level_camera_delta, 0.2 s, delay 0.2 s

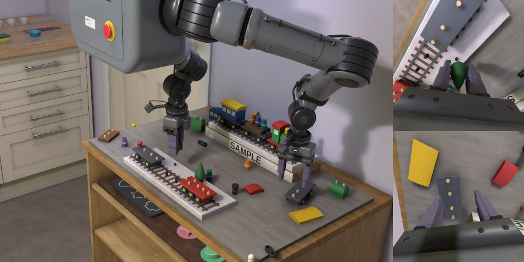R 314 791 1357, 0 100 0, -88 0 47, 64. L -39 780 1509, 0 100 0, 37 0 93, 33. Base. Camera 871, 2 43 90, 100 -4 0

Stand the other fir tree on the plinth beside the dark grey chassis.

R525504505500512500500 L499502496499499501494 B500500500
